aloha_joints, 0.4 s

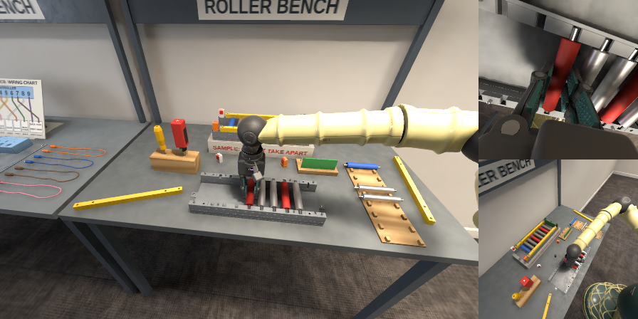R joints 106 20 78 111 103 80 -100, 599 102 51, -1 -1 -100, 14 -99 1, 24. Torso joints 531. Base. Camera 134 21 543, 77 20 -61, 25 -97 0
[1.858, 0.354, 1.370, 1.946, 1.794, 1.392, -1.739, 0.21, 0.531, 0.000, 0.000, 0.000]

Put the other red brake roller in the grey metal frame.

[1.859, 0.355, 1.370, 1.945, 1.795, 1.392, -1.735, 0.35, 0.531, 0.000, 0.000, 0.000]
